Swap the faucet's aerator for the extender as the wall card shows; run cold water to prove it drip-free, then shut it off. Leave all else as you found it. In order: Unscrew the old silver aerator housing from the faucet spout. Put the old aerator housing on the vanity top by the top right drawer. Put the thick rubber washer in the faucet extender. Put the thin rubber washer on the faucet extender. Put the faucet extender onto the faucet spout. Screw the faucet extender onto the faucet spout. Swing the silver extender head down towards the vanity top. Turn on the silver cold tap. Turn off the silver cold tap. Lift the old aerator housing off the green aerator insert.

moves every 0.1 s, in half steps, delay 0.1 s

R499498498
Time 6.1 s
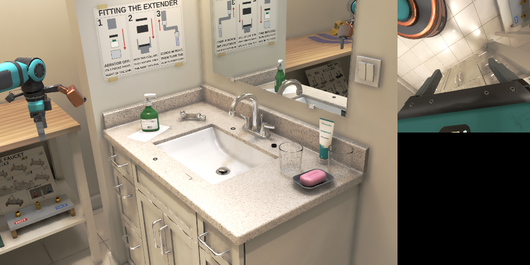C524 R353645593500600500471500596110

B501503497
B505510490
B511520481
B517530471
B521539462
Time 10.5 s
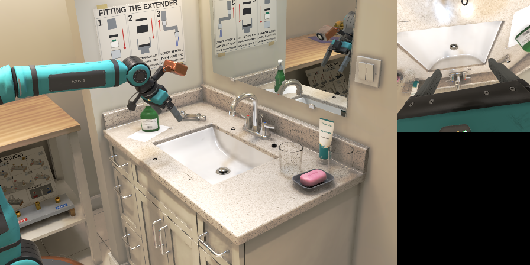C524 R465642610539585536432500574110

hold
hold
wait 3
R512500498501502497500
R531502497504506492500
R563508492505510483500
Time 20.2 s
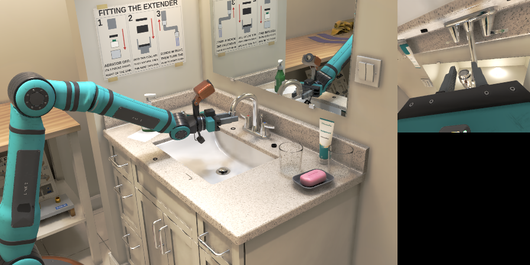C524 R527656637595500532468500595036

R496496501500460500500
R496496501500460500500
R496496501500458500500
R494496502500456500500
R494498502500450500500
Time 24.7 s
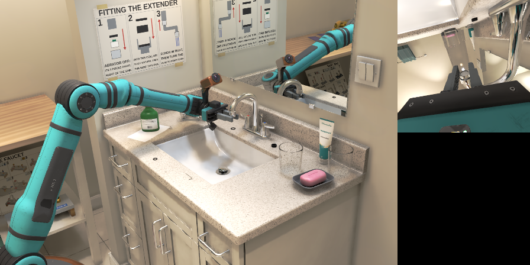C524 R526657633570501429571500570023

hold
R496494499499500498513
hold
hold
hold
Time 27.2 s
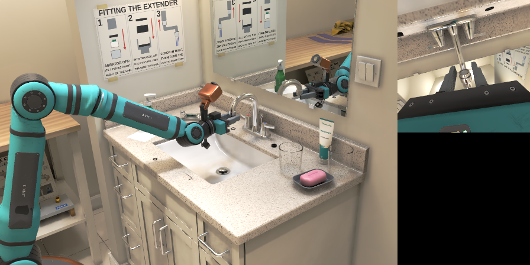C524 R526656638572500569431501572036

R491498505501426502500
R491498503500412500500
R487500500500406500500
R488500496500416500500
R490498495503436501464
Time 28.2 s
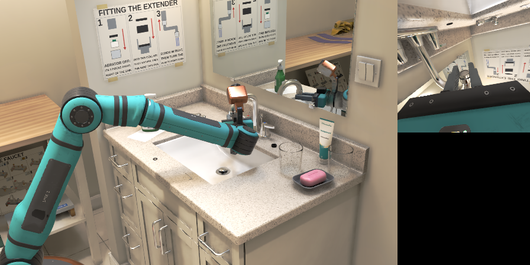C524 R523657639490501599401499490023

R500494500502530499500
R504494499502554499500
R506492498501574497500
R508492497501584497500
R505492496501582497500
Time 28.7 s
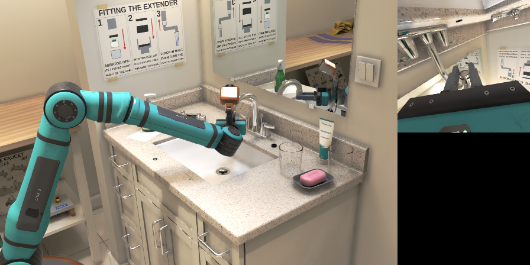C524 R524657639522500598402499522023

R502492495500572500500
R502492493500560500500
R500492494499550498500
R498492494499544498500
R498492494499540498500
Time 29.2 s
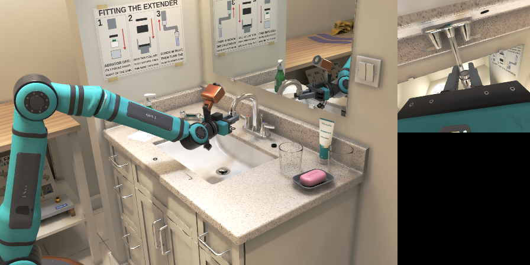C524 R526657638571500570430500571023

R498494494500536500500
R496492495500534500500
R496492495499534498500
R496492495499536498500
R496492495501536497500
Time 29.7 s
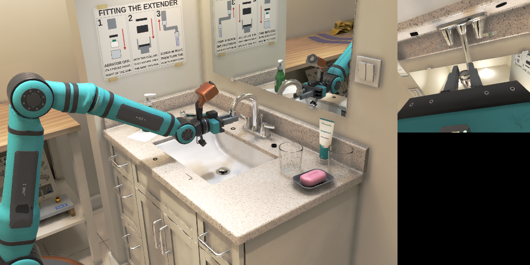C524 R527657637590501545455500590023

R496492495502540499500
R496492495499544498500
R497492492499554498500
R497492492499562498500
R497492491500574500500
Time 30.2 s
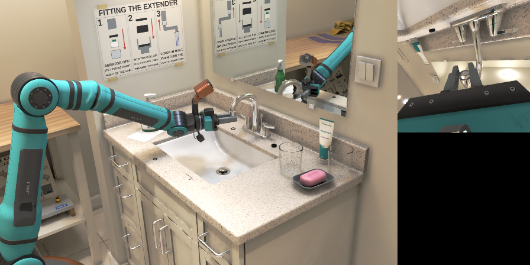C524 R527657636599500510490500599023

R495492491500582500500
R495492491498588501500
R493492492498586501500
R494494494498570501500
R494494496498550501500
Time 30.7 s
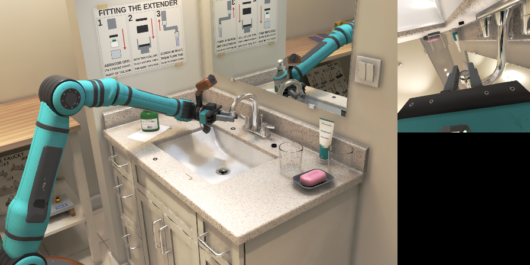C524 R526657634584500446554500584023

R495494498498526501500
hold
hold
hold
R496494499500500500513
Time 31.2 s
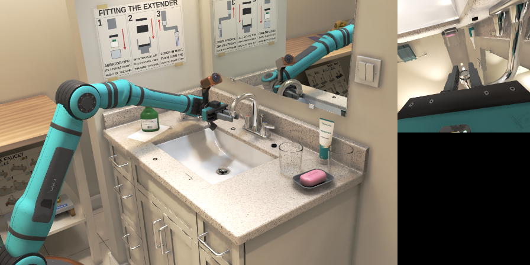C524 R526657633570500428572500570023

hold
hold
hold
R500498500500492500500
R500498500500474500500
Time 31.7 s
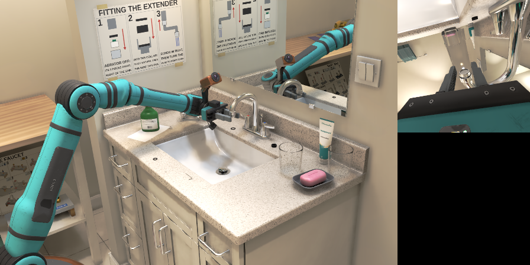C524 R526656634570500428572500570036

R503496501500448500500
R503494503500422500500
R502494506500408500500
R498496507500402500500
R495500510501408502500
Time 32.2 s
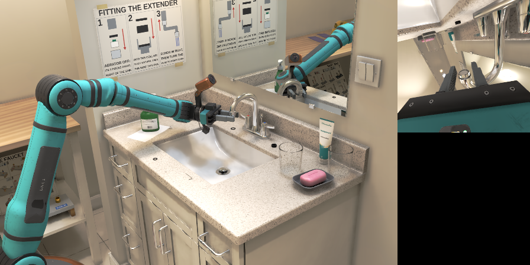C524 R527656634594499465535500594036

R495502508501420502500
R494504506501432502500
R495502504499442503500
R494500502499450503500
R494498502501456502500
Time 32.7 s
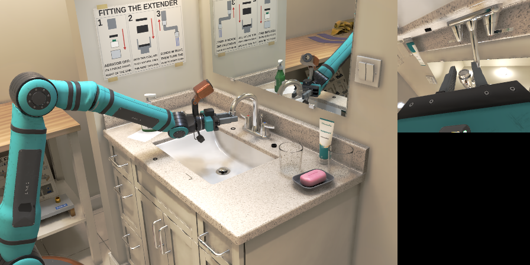C524 R527656637597499525475500597036

R494498502501460502500
R496496501500460500500
R496496501500460500500
R496498501500460500500
R494498502500456500500
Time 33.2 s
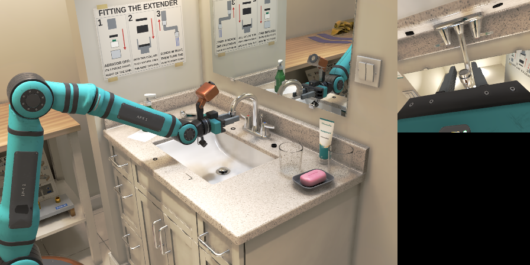C524 R526656637583500556444500583036

R492496503500450500500
R492498503500442500500
R493498505500430500500
R491498505500418500500
R490498502501406502500
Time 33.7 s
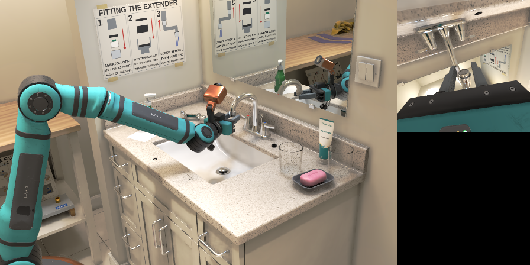C524 R525656638553500585415500553036

R487500498501410502500
R490500495501424502500
R490496497502448499464
hold
hold
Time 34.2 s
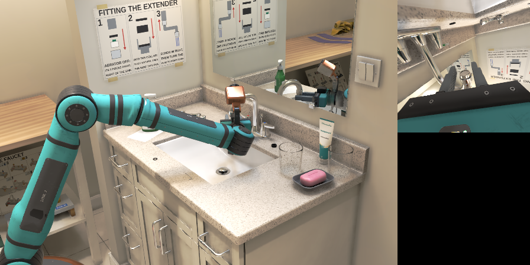C524 R524657639494501600400499494030

R497494499502498499500
R497492499502506499500
R499492498502520499500
R502492499502542499500
R504492501501566497500
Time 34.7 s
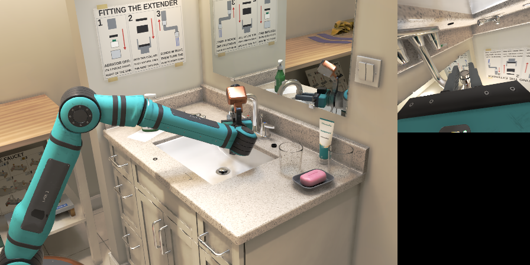C524 R523657639495500600400499495023

R506492498501580497500
R506490498499584498500
R504492494500576500500
R502492495500566500500
R501492496502554499500
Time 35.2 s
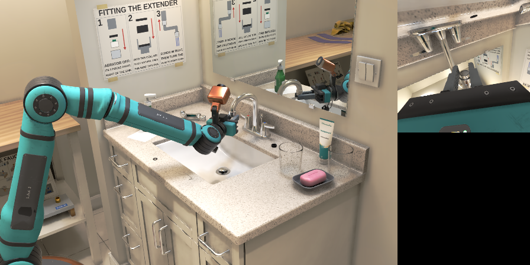C524 R525657638554500584416500554023

R501492496499546498500
R499492496499540498500
R499492496499538498500
R499492496499536498500
R499492496499534498500
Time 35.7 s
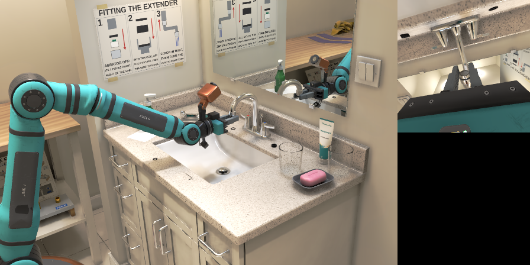C524 R526657637582500557443500582023

R499492496499534498500
R499492496499534498500
R496492495500538500500
R498492494499540498500
R498492494499548498500
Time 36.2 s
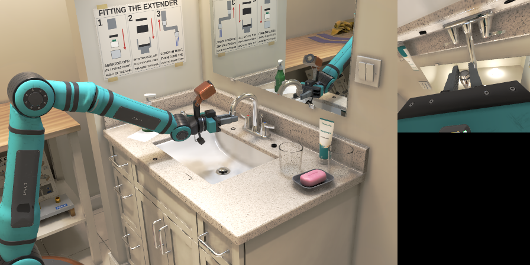C524 R527657637595501530470500595023

R498492494499556498500
R497490492499568498500
R497490491499578498500
R497492491499586498500
R495492491498588501500
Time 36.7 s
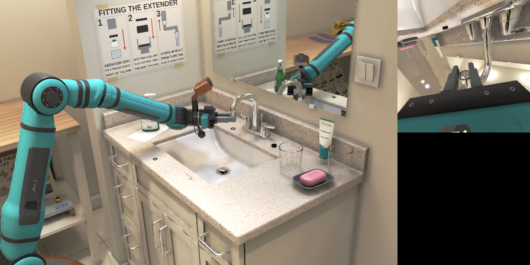C524 R527657635598500480520499598023

R493492492498578501500
R494492494498560501500
R494492496498538501500
hold
hold
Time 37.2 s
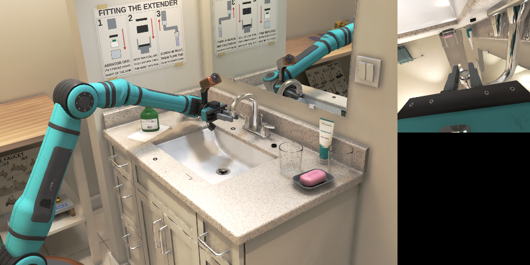C524 R526657633571501430570500571023

hold
R497494499499502498513
hold
R496494499
hold
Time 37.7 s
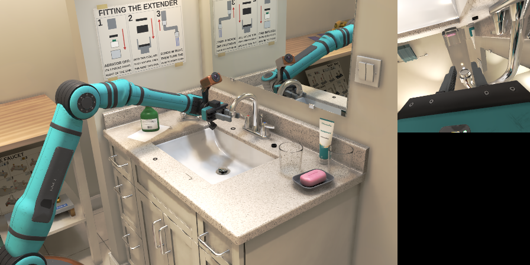C524 R526656633569500428572500569036

R498498501500496500500
R500498500500482500500
R502496499500462500500
R503494501500434500500
R504494505500414500500
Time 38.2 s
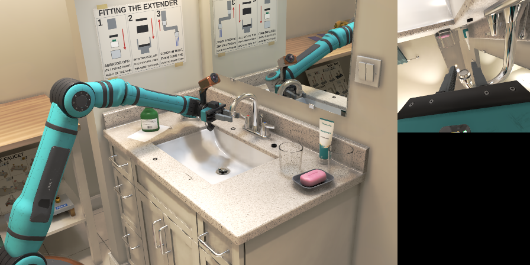C524 R526656634580500440560500580036

R501496508500404500500
R497498510500404500500
R495502508501414502500
R494502506501426502500
R496502506501438502500
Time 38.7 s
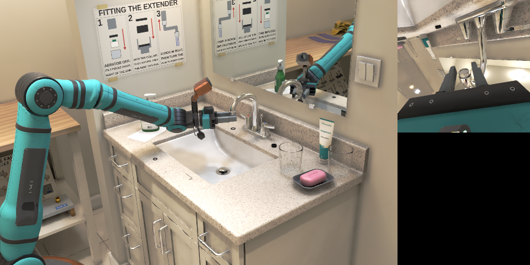C524 R527656636600499506494500600036

R495500504501446502500
R494498502501452502500
R494498502499458503500
R496498501500460500500
R496496501500460500500
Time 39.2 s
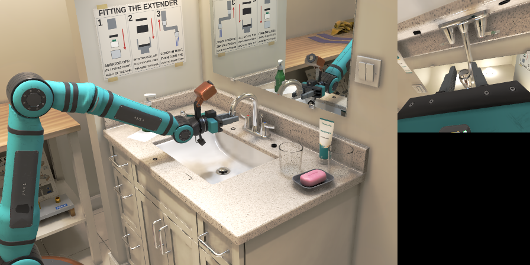C524 R526656637590500544456500590036

R496498501500460500500
R494496502500458500500
R494496502500454500500
R494496502500446500500
R493498505500436500500
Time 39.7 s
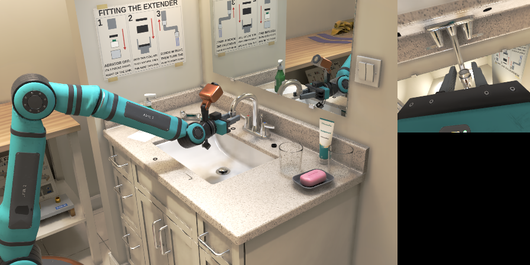C524 R526656638570500572428500570036

R491498505500424500500
R489498504500412500500
R487500500501406502500
R489500498501416502500
R490498495501434502464
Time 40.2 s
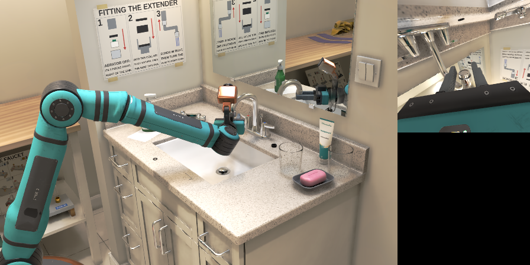C524 R524656639513501599401500513036

R492494496502462499500
hold
hold
hold
R499494498502512499500
R500494500502528499500
